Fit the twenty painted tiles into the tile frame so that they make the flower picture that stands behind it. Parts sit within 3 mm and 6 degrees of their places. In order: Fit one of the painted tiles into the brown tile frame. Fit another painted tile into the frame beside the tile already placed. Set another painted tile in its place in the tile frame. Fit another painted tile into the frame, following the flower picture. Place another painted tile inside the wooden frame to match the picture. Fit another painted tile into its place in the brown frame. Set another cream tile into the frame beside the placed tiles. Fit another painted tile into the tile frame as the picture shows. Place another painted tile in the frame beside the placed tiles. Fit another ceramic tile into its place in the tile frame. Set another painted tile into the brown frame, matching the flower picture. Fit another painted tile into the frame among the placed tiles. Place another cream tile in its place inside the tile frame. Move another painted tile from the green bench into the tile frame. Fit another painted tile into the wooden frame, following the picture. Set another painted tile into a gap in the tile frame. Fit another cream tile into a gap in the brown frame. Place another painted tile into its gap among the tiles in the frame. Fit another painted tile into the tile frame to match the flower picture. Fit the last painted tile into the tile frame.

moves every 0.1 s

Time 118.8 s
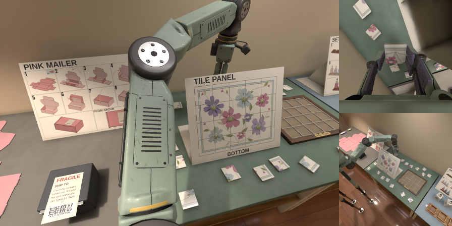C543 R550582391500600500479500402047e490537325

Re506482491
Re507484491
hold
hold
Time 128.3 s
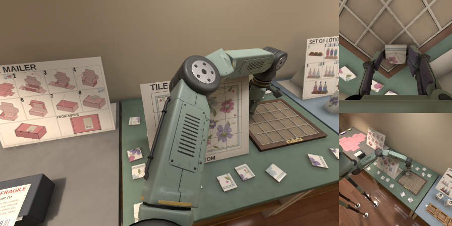C543 R588617380500600500449500414058e514548328

hold
R499502500
Re503493496
Re507485492
Re510482490
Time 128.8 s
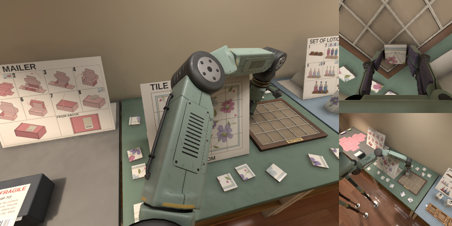C543 R588617379500600500449500414058e516545326

Re512482489
Re512484489
Re512485489
R500500500e513487489
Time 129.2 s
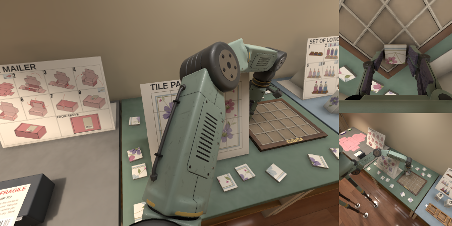C543 R588617379500600500449500414058e521538322

Re513488489
hold
hold
hold
R500500500500500500486
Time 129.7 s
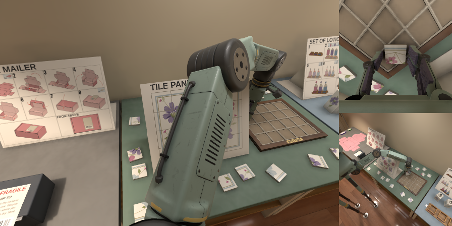C543 R588617379500600500449500414058e524535319

hold
hold
hold
hold
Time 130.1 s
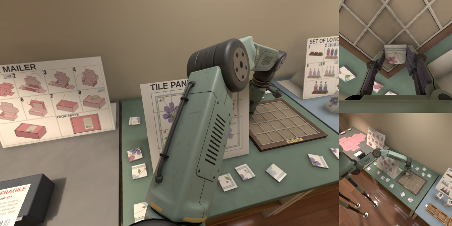C543 R588617379500600500449500414048e524535319

hold
R501496499500500500496
R502488498500501500500
R509480493500506500500e497500501
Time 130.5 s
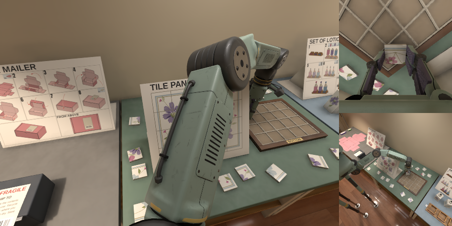C543 R588614379500600500448500415047e524534319

R520477485500514500500e497505503
R530481477500521500500e503509504
R537488472500525500500e509514504
R541497468500527500500e514520505
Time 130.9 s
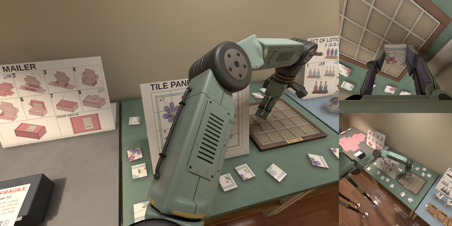C543 R602606368500600500423500436047e525537320

R541504468500528500500e518525505
R539509470500527500500e521523501
R536512472500525500500
R529514477500520500500
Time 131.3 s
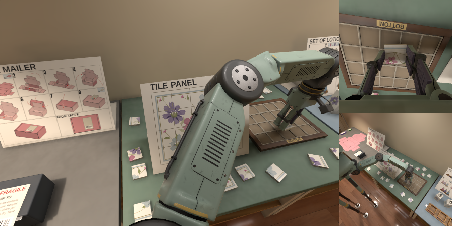C543 R618611356499600500405499469047e534547320

R518514485500512499500
R509511493500506499500
hold
hold
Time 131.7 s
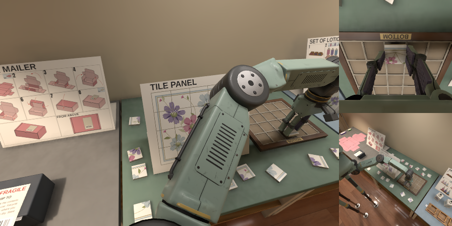C543 R621614353500600500403500477047e538549320

hold
R500500500
R500502500
R500505499
R499507499
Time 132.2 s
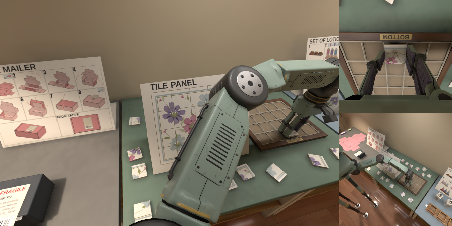C543 R622615353500600500403500477047e537550320

R499508500
R500506501
hold
R500501500500500500510
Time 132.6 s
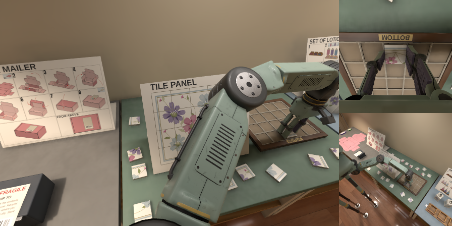C543 R621617353500600500403500477047e537551320

R500501499500500500507
hold
hold
R498496501500499500507
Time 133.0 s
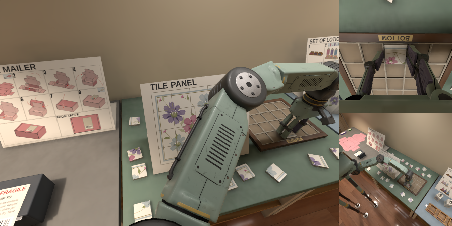C543 R621618353500600500403500477055e537551320

R495489503500497500500
R488482509500492500500
R478476516500486500500
R469473523499480500500
